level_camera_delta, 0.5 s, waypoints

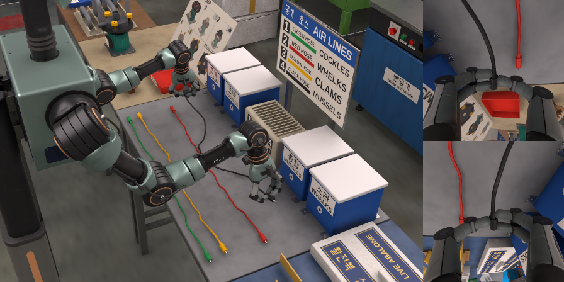R 182 1129 1146, 25 96 -11, 74 -12 67, 8, tips 0 -13 129, 12 11 131, -12 12 131. L -98 1128 1719, 6 96 27, -98 10 -15, 7, tips 0 13 130, 12 -9 130, -12 -12 132. Base. Camera 1202, 0 62 78, 100 0 0

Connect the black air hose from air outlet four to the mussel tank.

R506492532510458497492t500511494i500490495m500489494 L556492417497542492493t500488493i500508496m500513493 B500500500
